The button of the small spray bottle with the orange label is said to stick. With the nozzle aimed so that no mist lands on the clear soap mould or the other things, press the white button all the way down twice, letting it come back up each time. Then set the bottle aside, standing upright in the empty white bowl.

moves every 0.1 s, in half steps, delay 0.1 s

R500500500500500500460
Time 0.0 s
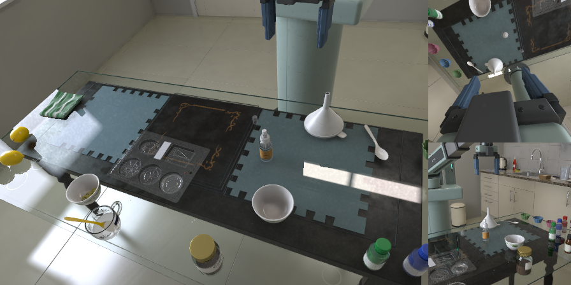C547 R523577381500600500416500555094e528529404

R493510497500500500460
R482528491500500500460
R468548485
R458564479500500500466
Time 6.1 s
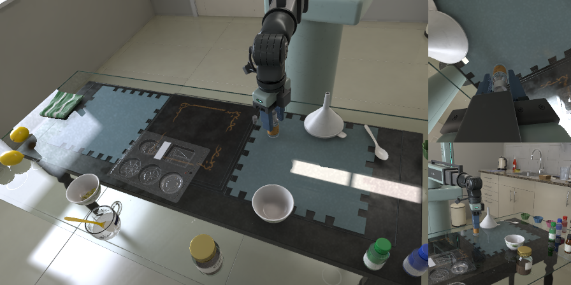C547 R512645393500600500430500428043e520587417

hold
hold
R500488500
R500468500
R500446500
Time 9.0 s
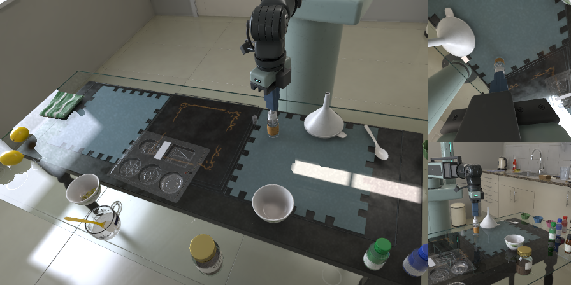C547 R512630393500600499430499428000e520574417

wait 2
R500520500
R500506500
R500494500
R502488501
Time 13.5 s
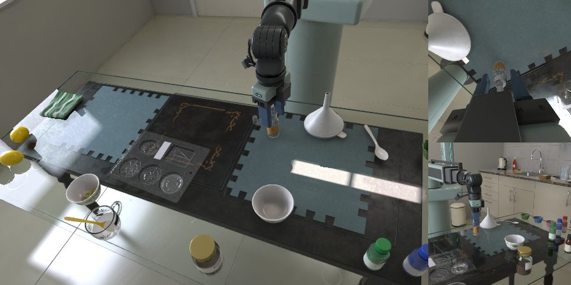C547 R512641393500600500430500428047e520583417

hold
hold
hold
hold
R500500500500500500482
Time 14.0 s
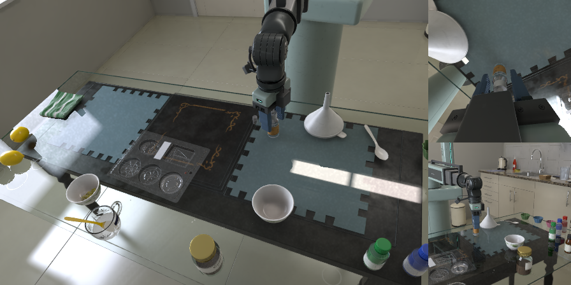C547 R512645393500600500430500428047e520586417

hold
hold
hold
hold
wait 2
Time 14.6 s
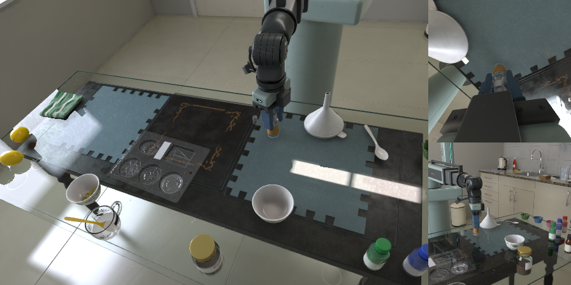C547 R512645393500600500430500428031e520586417

hold
R502498501500500500497
R502484501
R500468500
R498452493
R497442482
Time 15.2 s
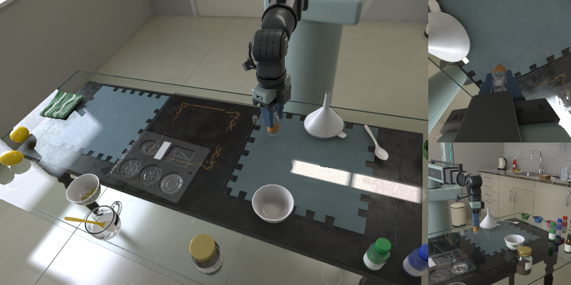C547 R512643393500600500430500428031e520584417

R495442455
R494450428
R490464410
R488476406
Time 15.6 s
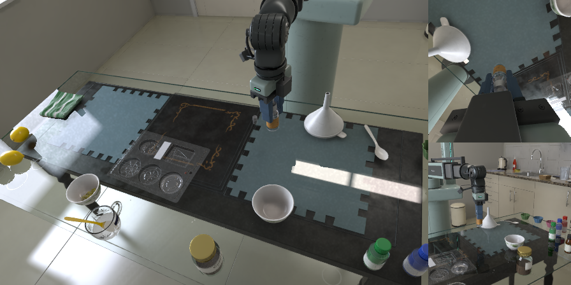C547 R511631386500600500430500428031e519574408

R488486403
R489490402
R491496403
R489500402
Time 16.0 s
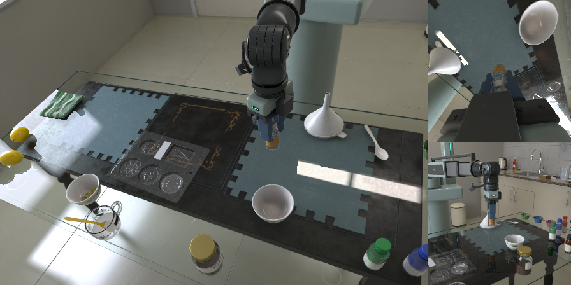C547 R508626364500600500430500428031e516570388

R488502403
R488506406
R491512418
R493516433
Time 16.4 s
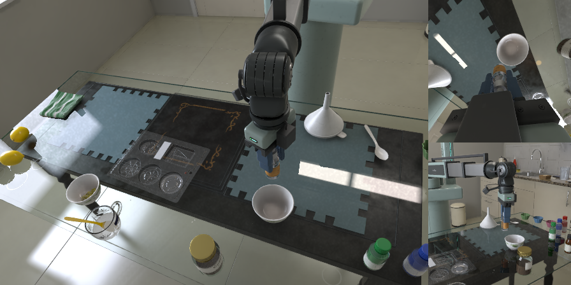C547 R506626343500600500430500428031e513570367

R495518452
R498518470
R498512486
hold
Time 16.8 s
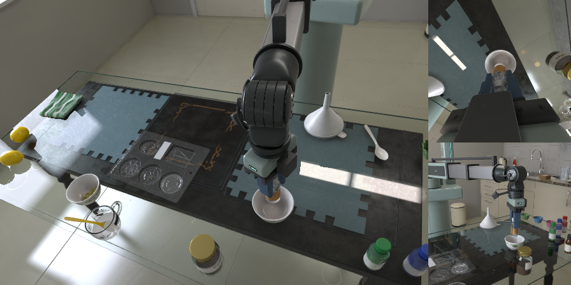C547 R505630332500600500430500428031e511574356

hold
hold
R502520501
R500542503
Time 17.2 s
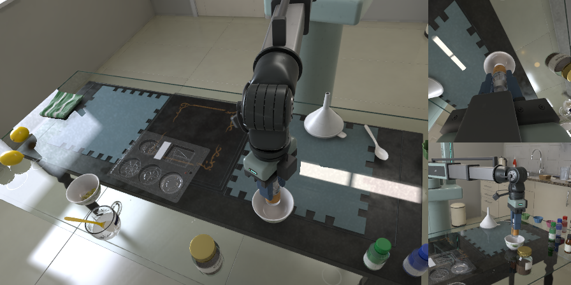C547 R504631332500600500430500428031e511574356

R500554503
R499552502
R500542500
R500526500
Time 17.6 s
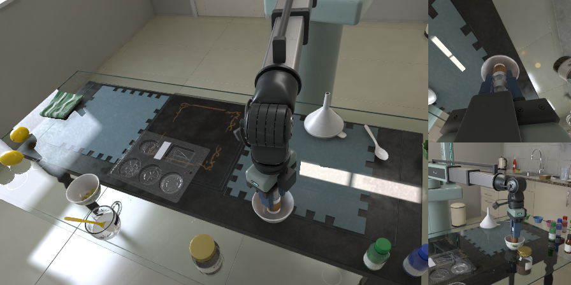C547 R504642332500600500430500428031e511583356

hold
R500504500
hold
hold
R500506500500500500513
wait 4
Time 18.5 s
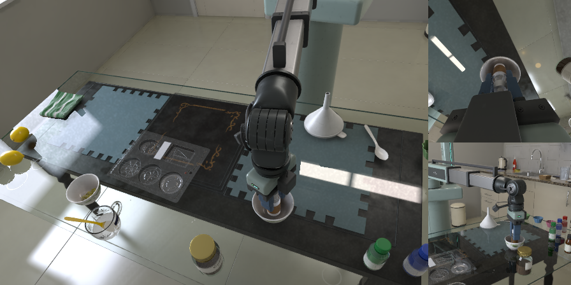C547 R505644332500600500430500428032e511586356

hold
R500490500
R500474500
R500454500
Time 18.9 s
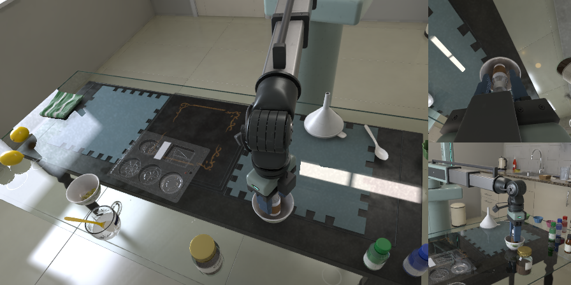C547 R505644332500600500430500428044e511586356

R500440500
R500428500
R500418500
R500418500
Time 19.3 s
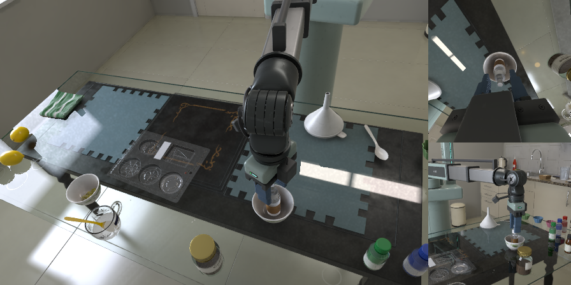C547 R505632332500600500430500428044e511575356

R500426500
R500444500
R500456500
R501472498
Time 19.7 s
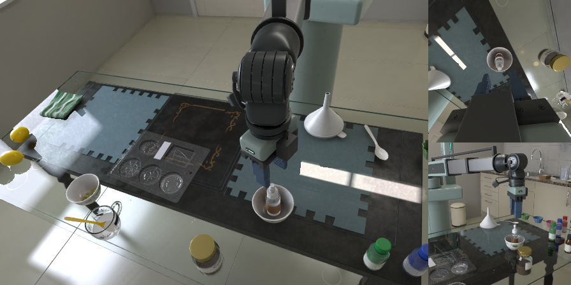C547 R505616332500600500430500428044e511561356

R500488500
hold
hold
hold
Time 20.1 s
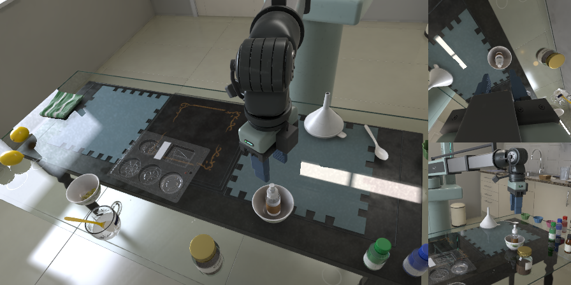C547 R505613332500600500430500428044e511558356

hold
hold
hold
hold
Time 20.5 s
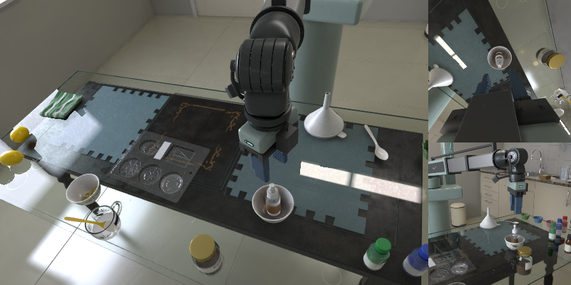C547 R505613332500600500430500428044e511558356

hold
hold
hold
hold
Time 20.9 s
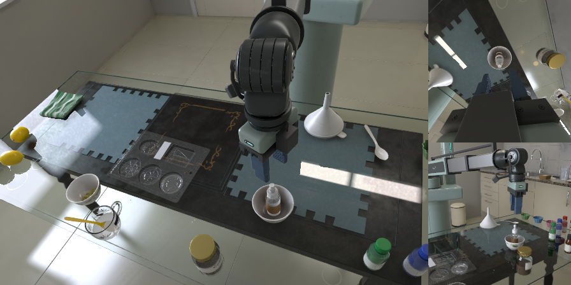C547 R505613332500600500430500428044e511558356

done
